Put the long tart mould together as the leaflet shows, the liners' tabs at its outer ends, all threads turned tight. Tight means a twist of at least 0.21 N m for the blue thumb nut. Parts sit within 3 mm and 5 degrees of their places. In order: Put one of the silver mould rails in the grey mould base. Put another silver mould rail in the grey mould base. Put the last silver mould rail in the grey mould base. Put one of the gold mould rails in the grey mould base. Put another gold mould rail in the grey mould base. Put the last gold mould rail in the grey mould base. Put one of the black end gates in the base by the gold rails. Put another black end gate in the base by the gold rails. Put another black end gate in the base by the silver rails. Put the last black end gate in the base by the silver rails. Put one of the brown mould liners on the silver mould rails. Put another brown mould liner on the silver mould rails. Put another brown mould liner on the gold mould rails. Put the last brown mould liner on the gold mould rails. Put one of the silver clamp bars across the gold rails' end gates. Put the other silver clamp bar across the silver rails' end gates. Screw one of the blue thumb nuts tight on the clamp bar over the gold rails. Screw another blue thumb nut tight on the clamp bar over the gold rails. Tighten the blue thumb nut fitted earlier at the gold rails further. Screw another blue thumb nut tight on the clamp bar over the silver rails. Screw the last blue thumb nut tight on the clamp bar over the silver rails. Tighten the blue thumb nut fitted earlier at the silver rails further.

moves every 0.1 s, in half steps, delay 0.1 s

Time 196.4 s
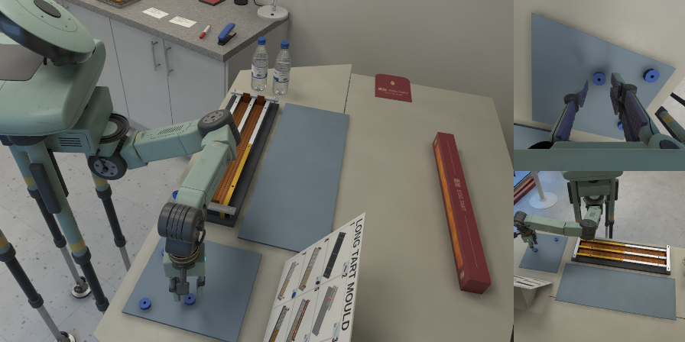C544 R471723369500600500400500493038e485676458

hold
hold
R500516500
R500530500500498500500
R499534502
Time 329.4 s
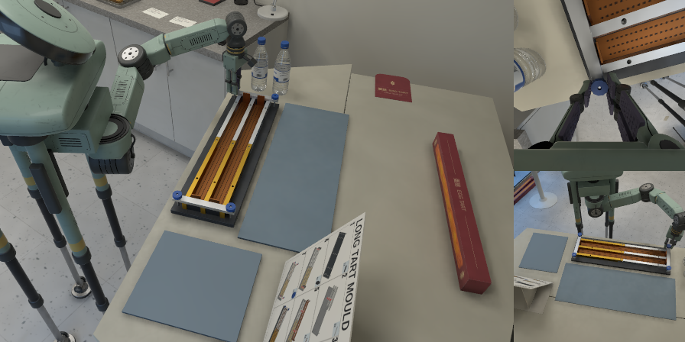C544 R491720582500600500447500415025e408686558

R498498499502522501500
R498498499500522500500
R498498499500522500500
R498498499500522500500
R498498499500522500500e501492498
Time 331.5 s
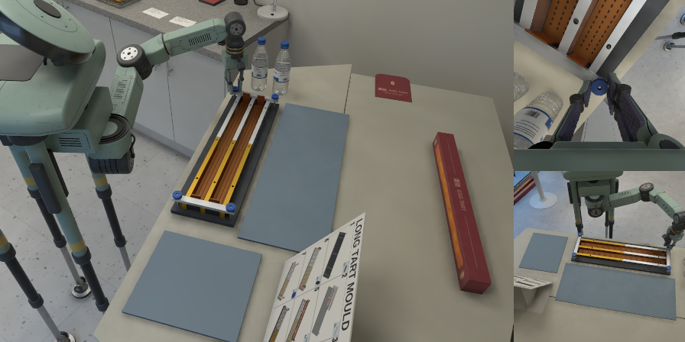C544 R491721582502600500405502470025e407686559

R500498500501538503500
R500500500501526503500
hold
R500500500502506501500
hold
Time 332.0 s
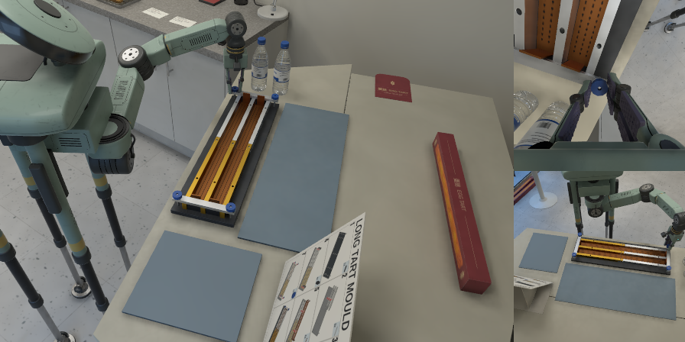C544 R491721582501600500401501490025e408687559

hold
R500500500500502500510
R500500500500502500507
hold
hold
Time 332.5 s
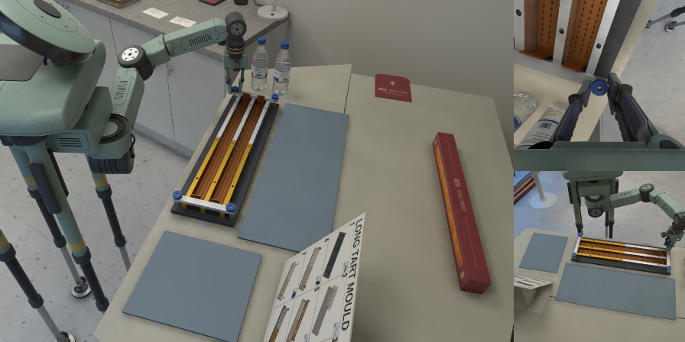C544 R491721582501600500400501491031e408687559

hold
hold
hold
R500478500
R500454500
R500430500
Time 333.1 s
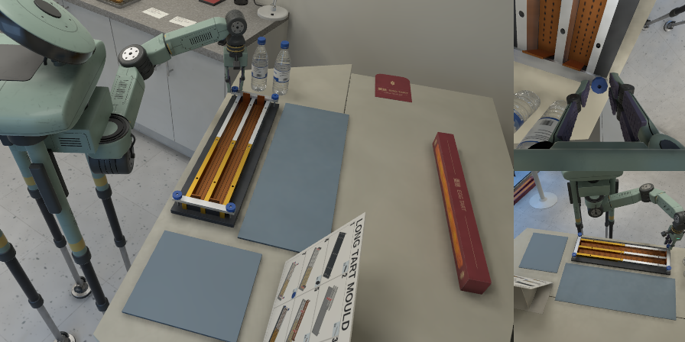C544 R491717582500600500400500491032e408686558

R500418500
R500422500
R501442498e522478488
R500470500e515494496
hold
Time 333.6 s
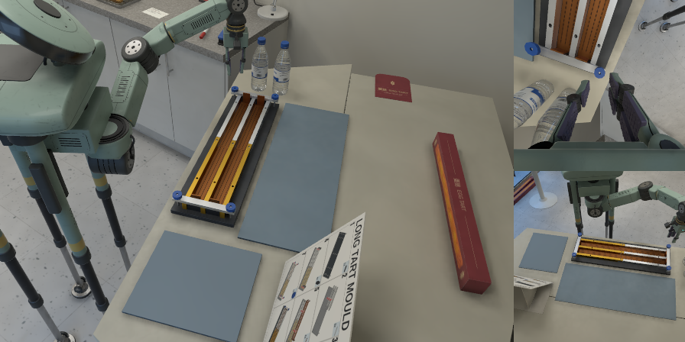C544 R491700582501600500400501491032e414677555

hold
hold
hold
hold
hold
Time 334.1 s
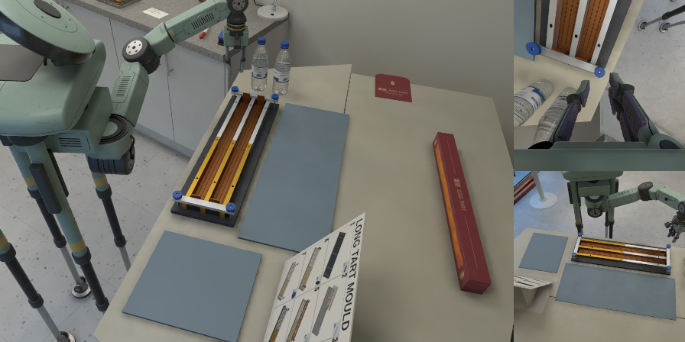C544 R491699582500600500400500491032e414678555

hold
hold
hold
hold
hold
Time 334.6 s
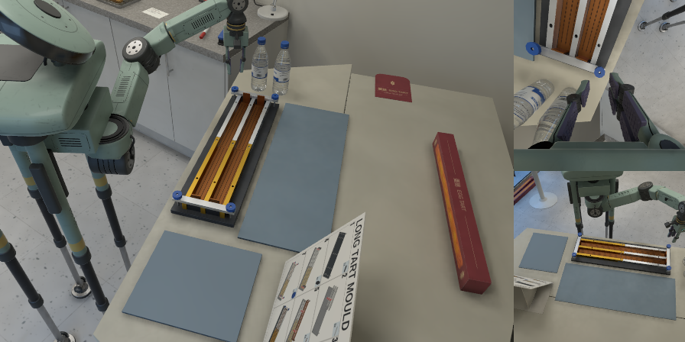C544 R491699582500600500400500491032e414678555

done
